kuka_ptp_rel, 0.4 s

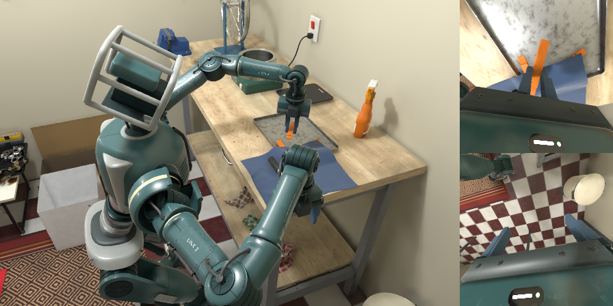R joints 135 77 -108 117 -69 109 -48, 338 -353 976, 0 0 -100, 100 -1 0, 110. L joints 118 8 -115 57 -56 89 -84, 558 61 955, -1 0 -100, 80 -60 -1, 17. Torso joints 246. Base. Camera 0 -842 1647, 26 75 -61, 94 -34 -1

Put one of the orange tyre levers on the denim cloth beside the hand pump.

R: PTP_REL {A1 0.02, A2 -0.05, A3 0.02, A4 -0.05, A5 0.04, A6 0.03, A7 0.01}
L: PTP_REL {A1 4.22, A2 -2.67, A3 0.82, A4 10.80, A5 3.15, A6 -4.03, A7 25.35}
L: GRIP(14.8)
